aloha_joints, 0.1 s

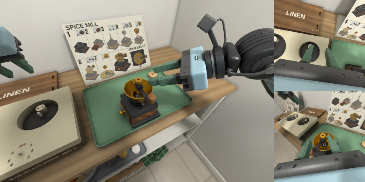R joints 113 56 -69 130 -88 42 5, 454 -65 223, 31 83 -46, 94 -34 2, 50. L joints 148 62 -89 125 -94 102 83, 469 316 237, 46 21 -86, 41 -91 0, 37. Torso joints 376. Base. Head -2 46. Camera 206 -3 418, 69 -2 -72, -4 -100 0
[2.581, 1.084, -1.556, 2.182, -1.649, 1.775, 1.457, 0.34, 1.977, 0.985, -1.196, 2.264, -1.533, 0.734, 0.093, 0.46, 0.376, 0.000, 0.000, 0.000, -0.035, 0.805]

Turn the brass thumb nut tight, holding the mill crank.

[2.581, 1.084, -1.556, 2.182, -1.649, 1.775, 1.457, 0.34, 1.848, 1.091, -1.147, 2.304, -1.370, 0.611, -0.158, 0.46, 0.376, 0.000, 0.000, 0.000, -0.035, 0.802]
